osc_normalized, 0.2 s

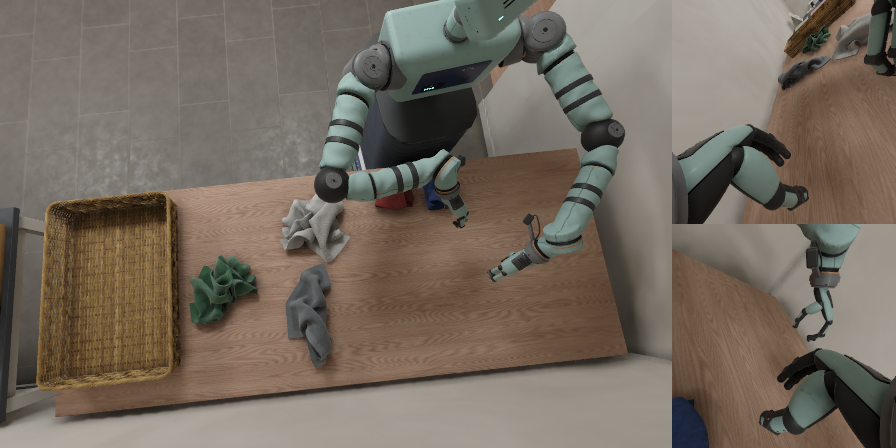R 457 -43 127, 6 3 -100, 94 35 6, 39, tips 13 13 104, 18 65 105, 3 65 105. L 638 36 137, 3 -6 -100, -46 89 -6, 38, tips 13 -14 105, 18 -65 106, 3 -64 105. Base. Camera 620 -420 1186, -19 3 -98, 22 98 -1

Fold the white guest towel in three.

[0.058, 0.009, -0.004, -0.001, -0.008, -0.178, 0.02, 0.000, 0.000, 0.000, 0.000, 0.000, 0.000, 0.000, 0.000, 0.000, -0.016, -0.073, -0.004, 0.004, 0.006, -0.025, 0.07, 0.000, 0.000, 0.000, 0.000, 0.000, 0.000, 0.000, 0.000, 0.000, 0.000, 0.000, 0.000]
